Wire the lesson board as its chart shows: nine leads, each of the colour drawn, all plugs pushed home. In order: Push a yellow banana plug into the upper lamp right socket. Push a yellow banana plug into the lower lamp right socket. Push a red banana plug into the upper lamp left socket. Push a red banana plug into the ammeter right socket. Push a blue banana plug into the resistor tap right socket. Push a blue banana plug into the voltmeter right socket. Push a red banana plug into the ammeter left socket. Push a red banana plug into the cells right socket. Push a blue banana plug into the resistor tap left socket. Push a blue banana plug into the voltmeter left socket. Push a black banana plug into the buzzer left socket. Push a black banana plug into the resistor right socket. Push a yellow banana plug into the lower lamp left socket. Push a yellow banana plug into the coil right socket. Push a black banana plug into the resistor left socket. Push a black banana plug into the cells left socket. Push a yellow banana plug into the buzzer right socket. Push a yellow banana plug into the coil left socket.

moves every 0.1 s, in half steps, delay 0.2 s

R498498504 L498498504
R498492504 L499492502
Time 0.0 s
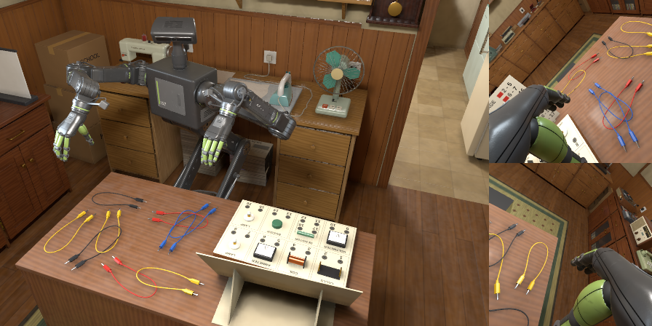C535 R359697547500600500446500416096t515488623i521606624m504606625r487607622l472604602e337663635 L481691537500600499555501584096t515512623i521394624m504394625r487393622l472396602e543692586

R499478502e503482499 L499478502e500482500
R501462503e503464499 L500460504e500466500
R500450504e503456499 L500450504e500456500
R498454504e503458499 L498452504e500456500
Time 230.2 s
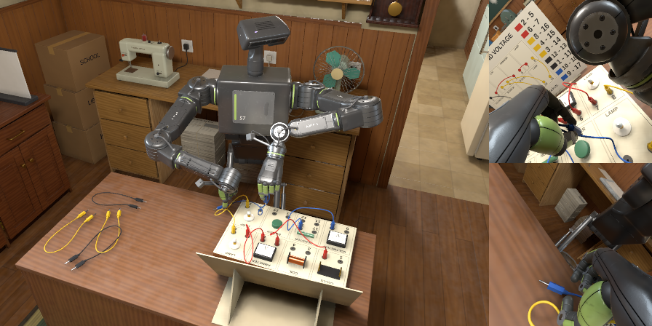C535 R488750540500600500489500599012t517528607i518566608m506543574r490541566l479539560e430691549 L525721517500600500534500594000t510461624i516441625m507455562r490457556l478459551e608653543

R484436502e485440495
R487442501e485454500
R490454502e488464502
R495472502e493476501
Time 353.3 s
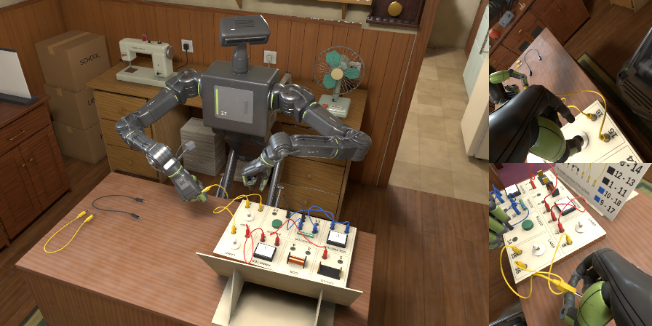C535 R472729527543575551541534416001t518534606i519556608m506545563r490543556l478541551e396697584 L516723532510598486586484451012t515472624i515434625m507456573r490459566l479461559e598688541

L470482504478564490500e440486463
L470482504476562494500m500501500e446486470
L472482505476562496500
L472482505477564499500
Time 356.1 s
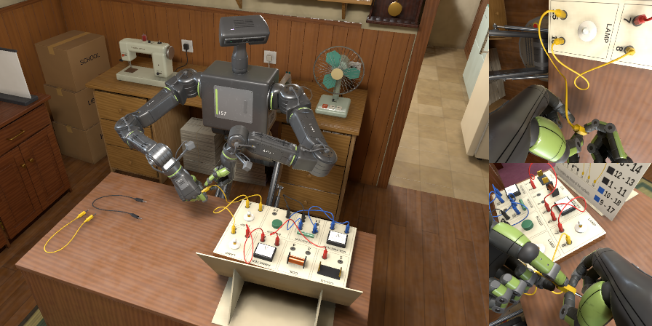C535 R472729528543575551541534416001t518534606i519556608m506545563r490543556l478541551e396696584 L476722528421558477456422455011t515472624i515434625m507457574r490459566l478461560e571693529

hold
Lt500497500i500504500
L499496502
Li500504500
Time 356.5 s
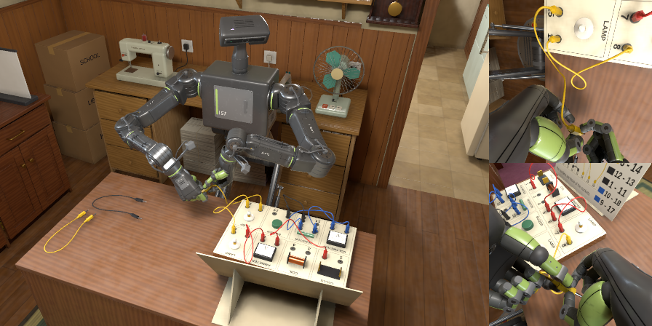C535 R472728528543575551541534416001t518534606i519556608m506545563r490543556l478541551e396696584 L475723528421557477456422456010t515471624i515435625m507457574r490459566l478461560e571694529

Lt499497500i500504500
Li500504500
Lt500497500i501504500
Lt500497500i500501500
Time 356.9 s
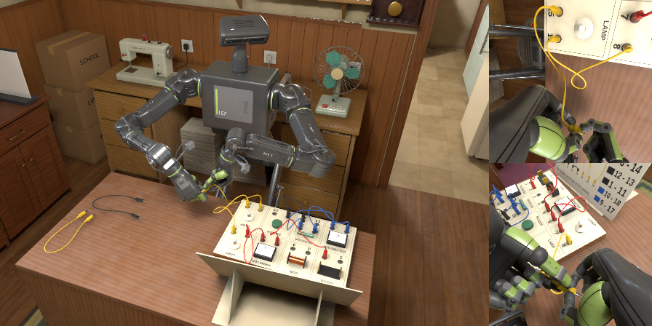C535 R472728528543575551541534416001t518534606i519556608m506545563r490543556l478541551e396696584 L475723528421557477456422456004t515467624i516440625m507457574r490459566l478461560e571693529

Li500499500
Li501505498
Lt501489496i502514495m500500498r500500497l501499498
Lt502481493i503522492m500500497
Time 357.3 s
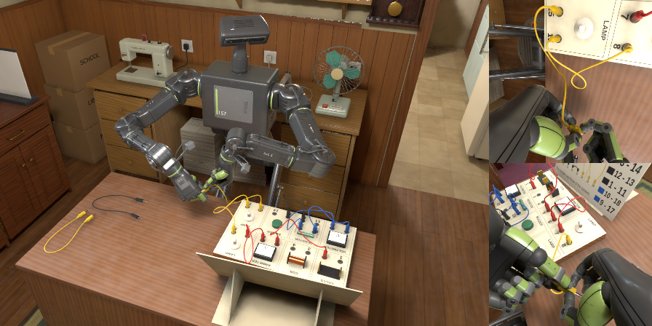C535 R472728528543575551541534416001t518534606i519556608m506545563r490543556l478541551e396696584 L475723528421557477456422456002t515465624i516441625m507457574r490459566l478461560e571693529

Lt503480492i504522491m500500497r500500497l501500497
Lm500500497r500500497l501500498
Lt502480492i504522490m500500497r500500497l500500498
Lm500500497r500500497l500500498
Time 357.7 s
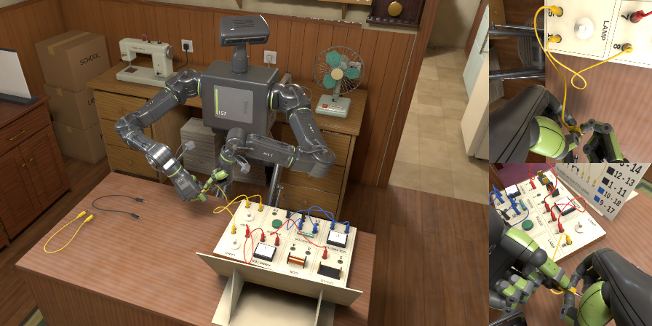C535 R472728528543575551541534416001t518534606i519556608m506545563r490543556l478541551e396696584 L475723528421557477456422455000t515464624i516443625m507457571r490459563l479461556e571693529

Lm500500497r500500497l500500498
hold
Lt503480492m500500497r500499497l500499498
hold
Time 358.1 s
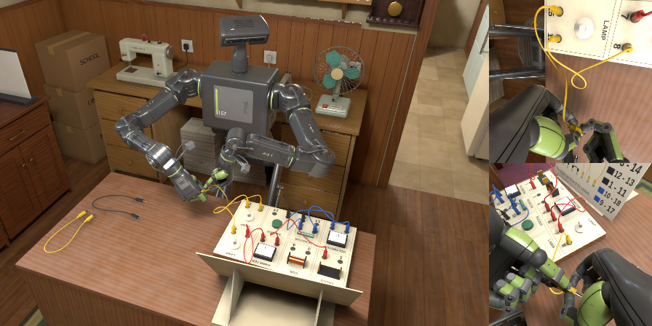C535 R472728528543575551541534416001t518534606i519556607m506545563r490543556l478541551e396696584 L475723528421557477456422455000t514464623i519443625m507457567r490459559l479460554e571693529

hold
Rt500506497i501494497 Lm500499498r499499499l500499498
Rt499500500i500499500
Rt500498500i500502500
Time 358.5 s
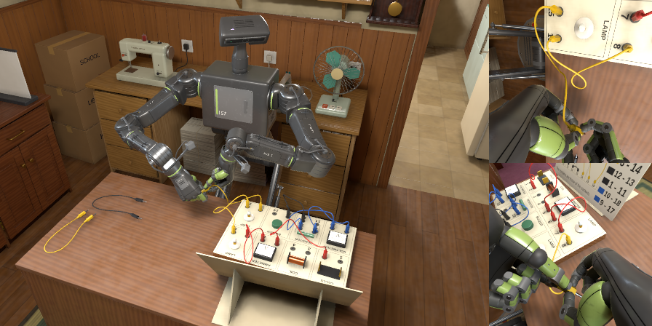C535 R472728528543575551541534416001t518534606i519556607m506545563r490543556l478541551e396696584 L475723528421557477456422455000t514464623i519443625m507456564r490458557l479459552e571693529

Rt500496501i499504500
Rt500493499i499509500m500499503r500499502l500499501
Ri499508500m500499506r500496503l501498505
Rt500498499m500500506r500499505l501498505
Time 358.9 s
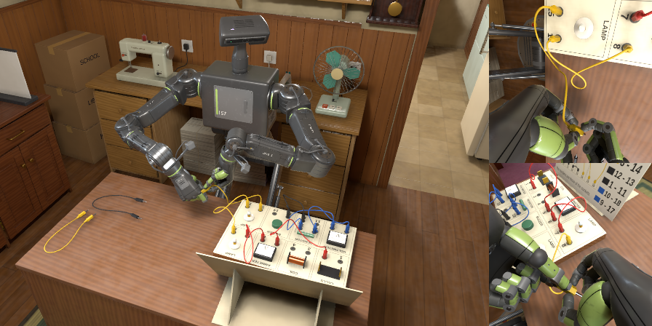C535 R472728528543575551541534416009t518529607i518562607m506544563r490543556l478541551e396696584 L475723528421557477456422456000t513463623i519443625m507456563r490458557l478459551e571693529

Ri500501500m500500506r500499503l500499502
Rm500500505r500501505l500500504
Rm500500504
R486500496l501500503
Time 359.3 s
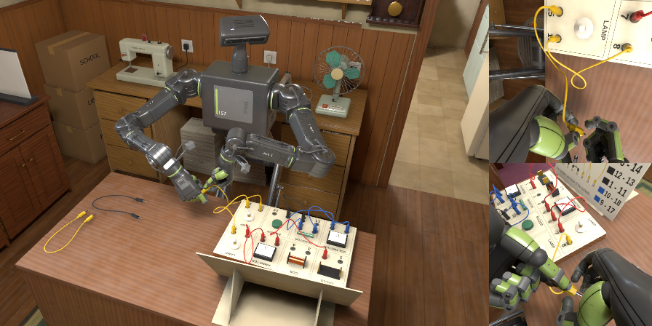C535 R472729528543575551541534416013t518527606i517566607m506543572r490541562l478539556e396696584 L475723528421557477456422456000t513463623i519443625m507456563r490458557l478459551e571693529

R463506484r500500502
R448510484497488501500m500500501l500500501 L510492502500498500500
R444510498492470503500r500499501 L529482504501492498500
R448508510487452505500r500499501 L545480498505480493500
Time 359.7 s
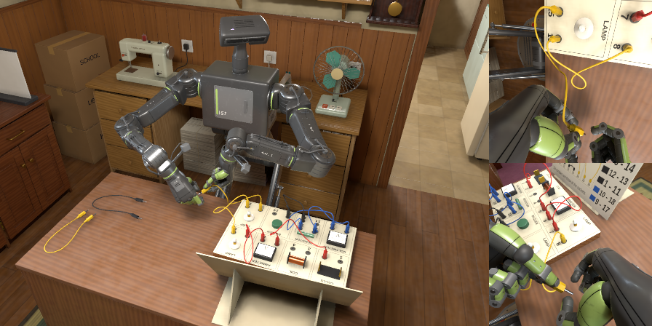C535 R465730525541575552544534417013t518527606i518566607m506544574r490541565l479539559e395696585 L476722528422557477456422455000t513463623i519443625m507456563r490458557l478459551e572693529

R452506520483440508500 L549488487508462486500
R455506524480434506500e505488489 L552494475512448481500
R454502526481432505500e501486494 L555498469513440480500
R453500528481434503500e499490497 L556498466515436480500
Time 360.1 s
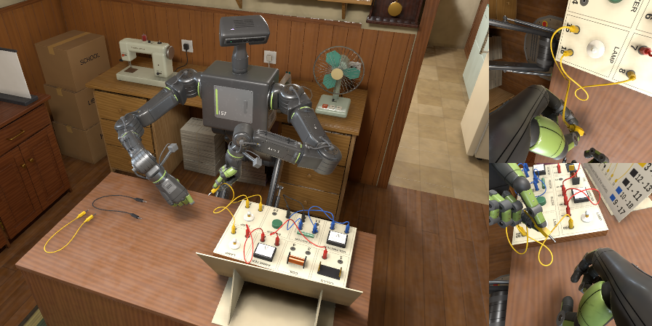C535 R453732528514583554574527439013t518527606i518566607m506544574r490540566l478539560e396695584 L487720524435566461464429440000t513463623i519443625m507456563r490458557l478459551e577690530

R452496529480432500500e495490502 L557498464519436482500
R452494529480432496500 L558498462521436483500
R452494531481432494500 L558498462522436485500
R452496531482432492500 L558498462523436488500
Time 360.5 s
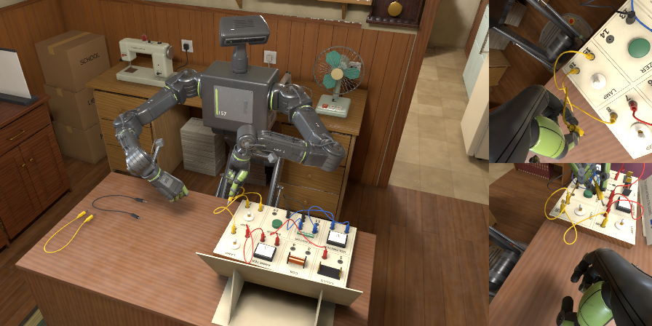C535 R441733533489591541596521479013t518527606i518566607m506544574r490540566l478539560e394693584 L501721515468579448490442419000t513463623i519443625m507456563r490458557l478459551e580687531

R450498530484434491500 L559498460523436493500
R450500530486434487500e484486513 L560498458524436495500
R448502530487432485500e476466516 L560498458525436498500
R446508529489432484500e478466515 L560500458525436502500
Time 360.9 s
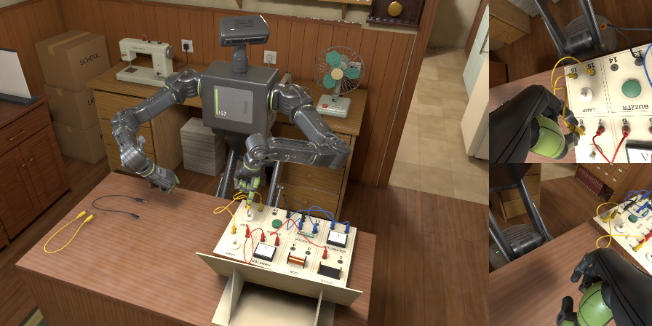C535 R430733539481596521595514527013t518527606i518566607m506544574r490540566l478539560e391692588 L515721506498590456529458414000t513463623i519443625m507456563r490458557l478459551e585686533

R446516529492434483500e483474514 L562500457524436506500
R446524529494434480500e484470513 L563498455523436508500
R446532529495432481500e486472511 L564500458521436511500
R448536525497436481500e493480506 L564502458520436513500
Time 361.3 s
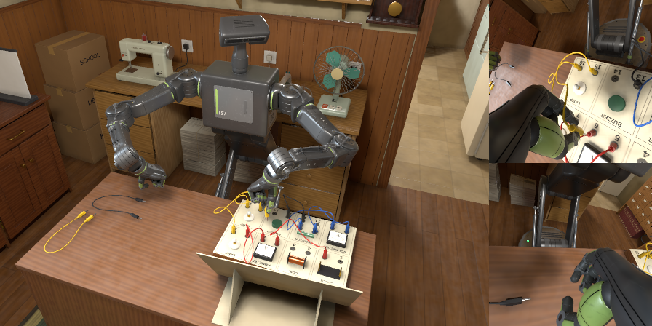C535 R418737545487599505571506570013t518527606i518566607m506544574r490540566l478539560e386684592 L530721497512597477570476432000t513463623i519443625m507456563r490458557l478459551e592686536

R453536523499442482500e497488503 L567500457518436514500
R464542517499456487500e499502502 L566506459514438517500
R481548509499478493500 L562516464514442517500
R493538506499492497500 L546534474511456514500
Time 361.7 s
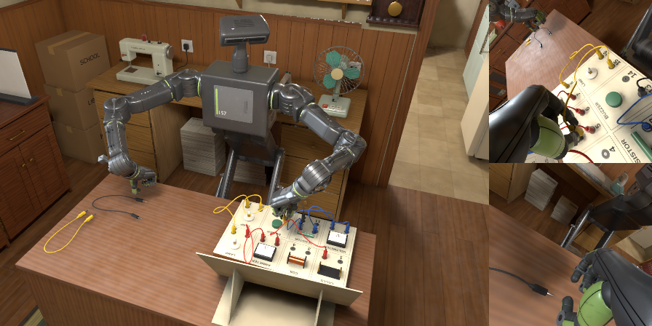C535 R408746549499600500536500593013t518527606i518566607m506544574r490540566l478539560e384682593 L544723488506600496596493471000t513463623i519443625m507456563r490458557l478459551e600686542

L520558489504480506500e511512514
R499502502 L504566500500494500500
L499554502
L498532504
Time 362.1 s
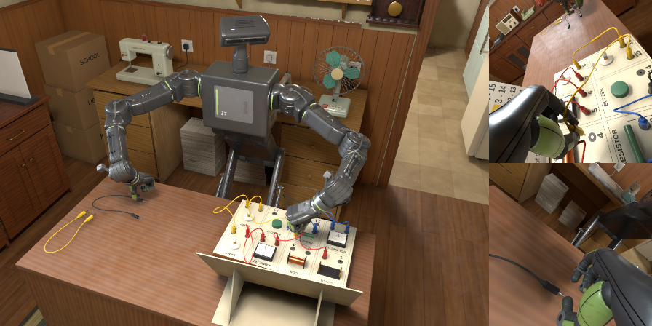C535 R408751549500600500533500594013t518527606i518566607m506544574r490540566l478539560e385684593 L550734484500600503600501492000t513463623i519443625m507456563r490458557l478459551e604689545

L498510504
hold
hold
L499498502
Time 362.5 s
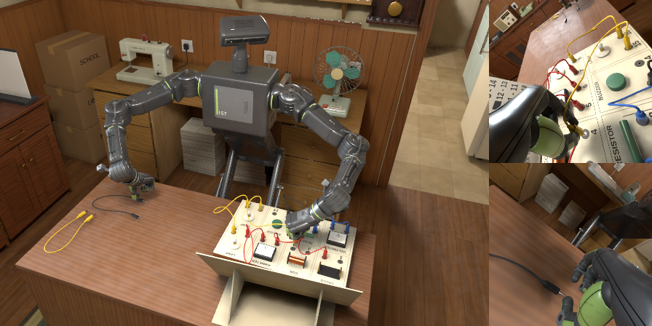C535 R408751549500600500533500594013t518527606i518566607m506544574r490540566l478539560e385684593 L550738485500600503600500492000t513463623i519443625m507456563r490458557l478459551e603691546

hold
L500500500501500507500
L500502500502500512500
L500502500500500509500
L499502502
L497502501
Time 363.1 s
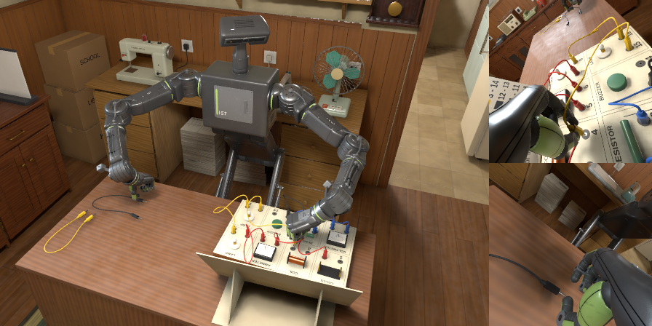C535 R408751549500600500533500594013t518527606i518566607m506544574r490540566l478539560e385684593 L550739484495600503599506492000t513463623i519443625m507456563r490458557l478459551e603692546

L496502500
L496504500
L497506501
L499506502
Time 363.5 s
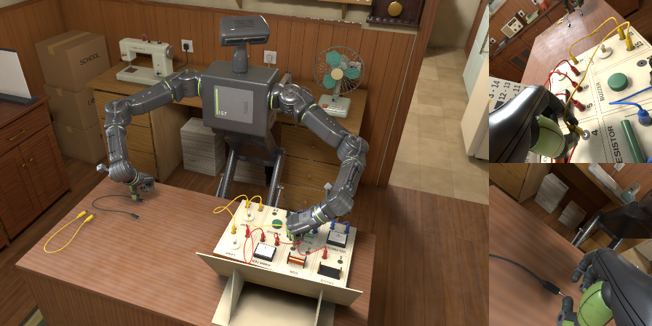C535 R408751549500600500533500594013t518527606i518566607m506544574r490540566l478539560e385684593 L549740484494600503599506492000t513463623i519443625m507456563r490458557l478459551e603693546

L498506504
hold
L499500502
hold
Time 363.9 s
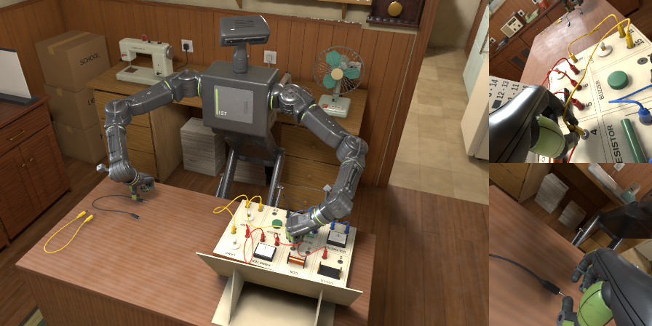C535 R408751549500600500533500594013t518527606i518566607m506544574r490540566l478539560e385684593 L549742484494600503599506492000t513463623i519443625m507456563r490458557l478459551e603693546

hold
L501506503
L500512504t505479492i502524489m500499499r500499499
L500516504
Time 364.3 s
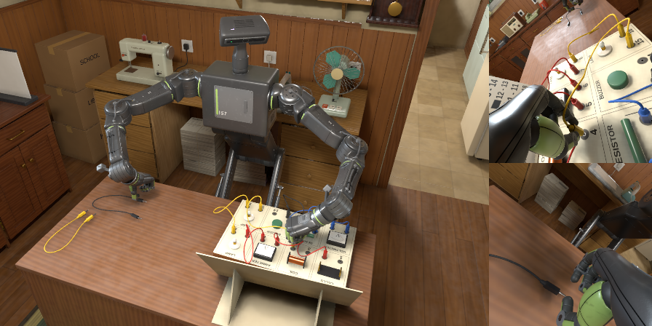C535 R408751549500600500533500594013t518527606i518566607m506544574r490540566l478539560e385684593 L549742484494600503599506492000t513463623i519443625m507456563r490458557l478459551e602694546

L501520503
L502518501
L501520503501500498500
L503524503
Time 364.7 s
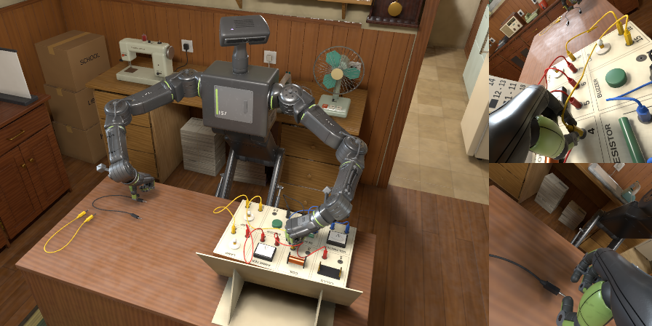C535 R407751549500600500533500594013t518527606i518566607m506544574r490540566l478539560e385684593 L549744484493600503599507491000t512463623i516443625m507455562r490457556l478459551e602694546

L504528502
L502522501
hold
hold
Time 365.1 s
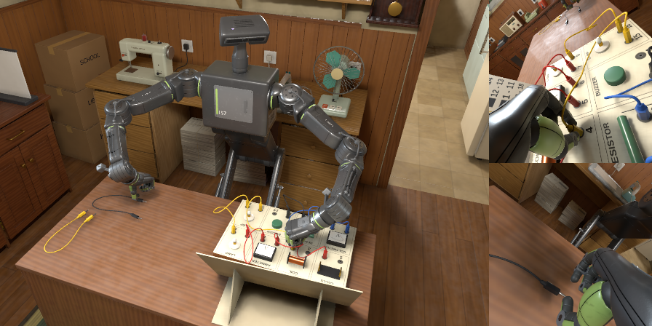C535 R407751550500600500533500594013t518527606i518566607m506544574r490540566l478539560e385684593 L549746484494600503599507492000t513463623i516443625m507455562r490457556l478459551e602695546

R498522506 L502510501
R493546510 L499502502t505480492i505523490
R494548508 L499498502t504486495i503516493m500501503r500501502l500501501
R498538504t500505500i501495500 L500496500t503498499i501503498m500501504r500501504l501501503
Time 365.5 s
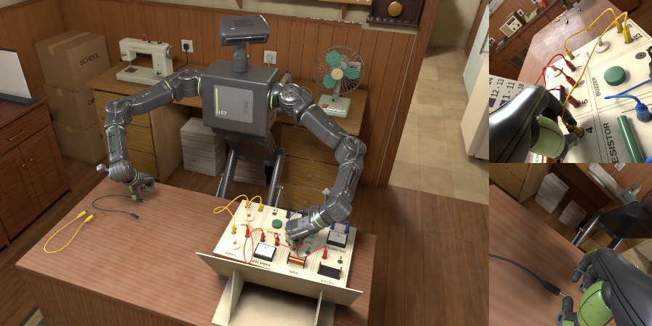C535 R407755550500600500533500594013t518527606i518566607m506544574r490540566l478539560e385687594 L549746484494600503599506491000t513463623i516443625m507455562r490457556l478459551e602695546

R500524504499500502500 Lt502506501i499493500m500503508r500503507l501502507
R500512504i500495500 Lt502507501i499492500m499501509r500502507l500501505
Ri500495500 Lt502507501i499492500
L500494504i499496501l500500502
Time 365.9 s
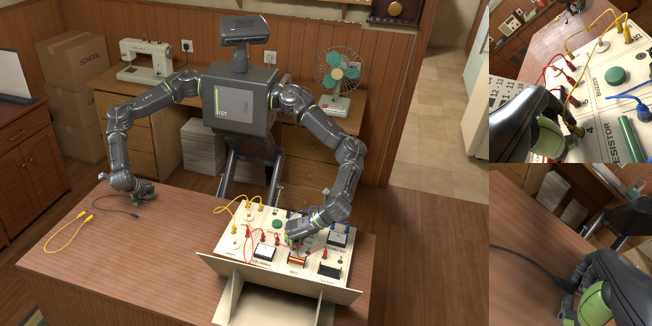C535 R407762551500600500533500594006t518531606i518562607m506544574r490540566l478539560e386690594 L549745484494600504599506491004t514467624i516439625m507457569r490460562l479461556e602695545

Rt500502501i501496501 L498476504t500501500i500499500r500500502
Rt500500499i500499500 L497452501m500500501l501500502
Rt501505497i501495497m500500498r500500498l501500498 L500434500
Rt501509495i502491495m500500497r500500497 L499428502
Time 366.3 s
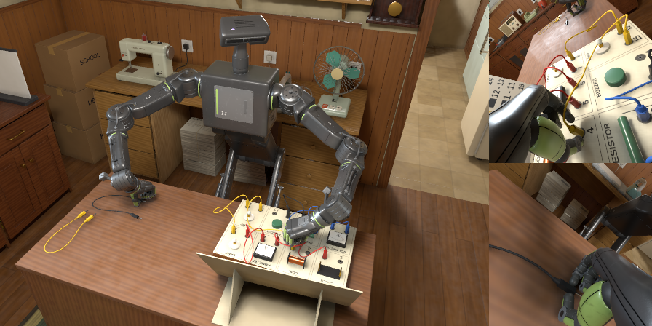C535 R407762551499600500533500594004t518533607i519559608m506544574r490540566l478539560e386690594 L549742484494600504599506492012t515472624i515434625m506457574r490460566l478461558e602693546

Rt501511495i502490495m500500497r500500497l501500497 L497436501
R499496502i502490496m500500497r500500497 L497452503e501478494
R499478502t501511496i501490496m500500497r500500497l501500497 L498474504t500501500
R499456502t501511495i500489495m500500497r500500497
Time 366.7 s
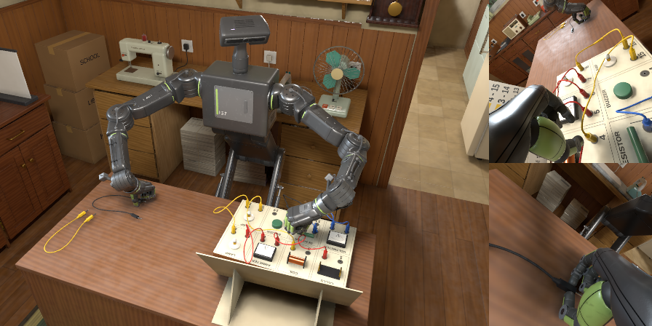C535 R407762551499600500533500594001t518534605i520557606m506544571r490540563l479539557e386690594 L549728484494600503599506492011t515472624i516434625m506457574r490460566l479461559e603688545

R499440502t502512494i500489494m500500497r500500497l500500498e491468500
R501440503m500500497r500501497l500500498
R501462503
R499486502t501513493m500500497r500501498l500501498
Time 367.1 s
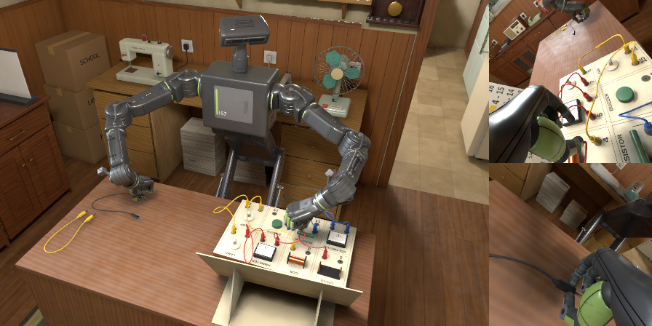C535 R406753551499600500533501594001t518534606i519557607m506544567r490540559l479539554e383684595 L549727484494600503599506491012t515473624i516434625m506457574r490460566l479461559e604688545

hold
hold
R514484497500514504500m500501499r499501499l500501499 L488494512495514496500
R534466491500530509500 L475490522491530492500
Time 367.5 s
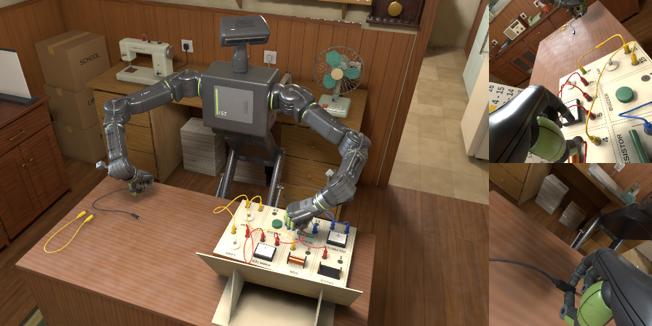C535 R407749551499600500533500594001t518535606i519557607m506544564r491541557l479540552e383683595 L549727484494600504599506492012t515473624i516434625m506457574r490460566l479461559e604688545

R549450487501544513500 L464486532488542488500
R558442482502556516500r500502499l500501500 L456484540485552485500
R565442480504562517500e510476482 L451482542481558483500
R568448479505564518500e514476478 L450482544479562482500
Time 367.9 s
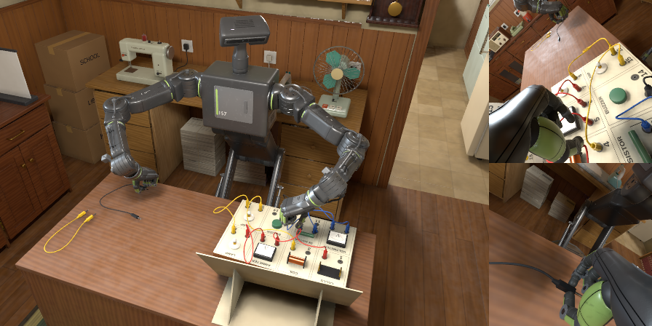C535 R415741548491600502556503583001t518535606i519557607m506545563r490542556l478541551e384680593 L543725489502600497594497467012t515473624i516434625m506457574r490460566l479461559e600687542

R569460478507566518500e514478478 L451482546479562484500
R569472478508568517500e517484477 L451484548477562488500e477498483
R569482478511568516500e519492476 L452484549475562491500
R568488475511566514500e523494473 L454478545476562496500
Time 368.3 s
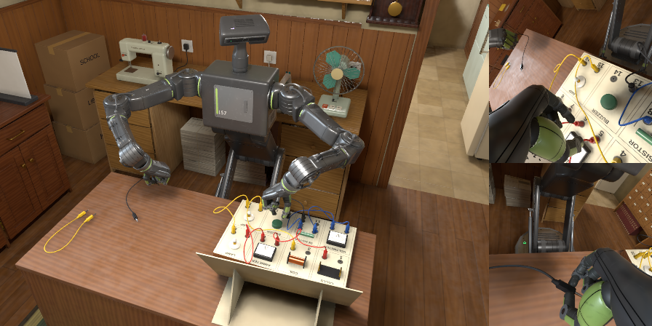C535 R429732544481597514588511547001t517535606i519557607m506545563r490543556l478542551e387676588 L533722497508597477568478430012t515473624i516434625m506457574r490460566l479461559e594686537

R564502478515566511500e522500475 L456488546477562499500
R564502478516566509500e521498476 L456484546473562501500
R564502478517566507500e520500478 L456484546474562504500
R562504477517566505500e515498485 L457486544475562507500
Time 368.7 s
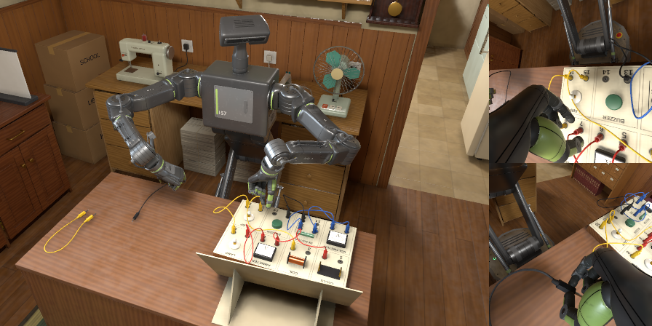C535 R444730539483593533598518500001t517535606i519557607m506545563r490543556l478542551e392674583 L522718506495590457529460413012t515473624i516434625m506457574r490460566l479461559e591684535

R561504476518568504500 L459486543476562511500
R562504479519568502500 L459486543478560515500
R562498479518566499500 L458482541479560517500
R559500480519564497500 L459486539481562518500
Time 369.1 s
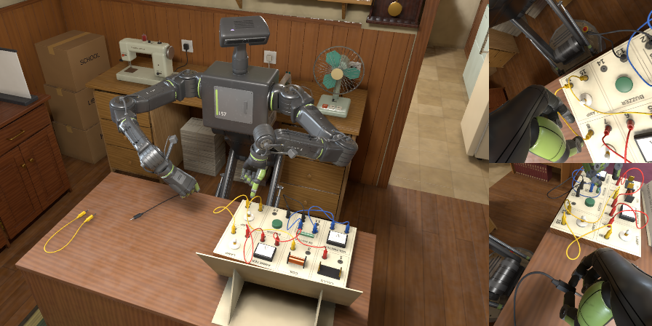C535 R459731534501586551586525455001t517535606i519557607m506545563r490543556l478542551e395674580 L512715516467579449490443418012t515473624i516434625m506457574r490460566l479461559e589685534

R556498483516562494500e503490497 L459486539485562520500
R550498485514558493500e502486496 L460488537486562522500
R540496489511546494500 L461494535487556520500
R529498493508532497500 L465502531490546518500
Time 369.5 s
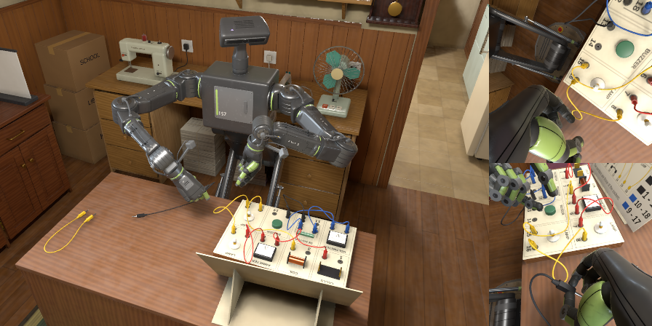C535 R473730529529578555557531424001t517535606i519557607m506545563r490543556l478542551e397672579 L502712524435566462465430438012t515473624i516434625m506457574r490460566l479461559e590687535

R514496497505518498500 L471520522493528510500
R504498502 L480534515498512506500
L492524509
L498506504500500500500
